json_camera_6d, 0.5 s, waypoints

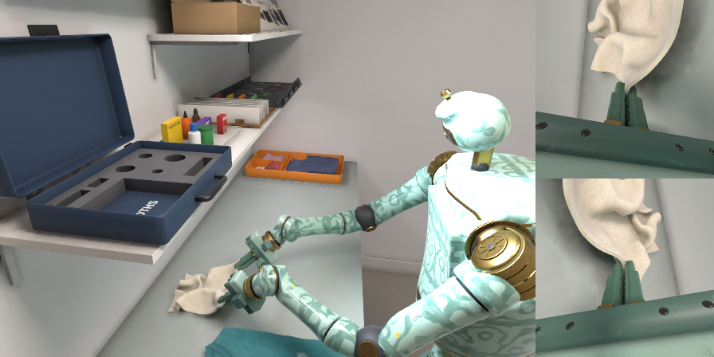R -95 292 1234, -78 62 7, -63 -77 -12, 4. L -128 354 1079, -69 44 57, 62 77 15, 3. Base. Camera 1606, 0 -92 -38
{"right": {"position": [-0.095, 0.292, 1.234], "rotation": [0.021, 0.139, -0.990, -0.625, -0.771, -0.121], "gripper": 0.004}, "left": {"position": [-0.128, 0.354, 1.079], "rotation": [0.373, -0.459, 0.806, 0.618, 0.771, 0.153], "gripper": 0.003}, "base": [0.000, 0.000, 0.000]}

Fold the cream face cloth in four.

{"right": {"position": [-0.055, 0.259, 1.218], "rotation": [0.041, 0.143, -0.989, -0.624, -0.769, -0.137], "gripper": 0.006}, "left": {"position": [-0.091, 0.323, 1.051], "rotation": [0.369, -0.466, 0.804, 0.627, 0.763, 0.155], "gripper": 0.003}, "base": [0.000, 0.000, 0.000]}
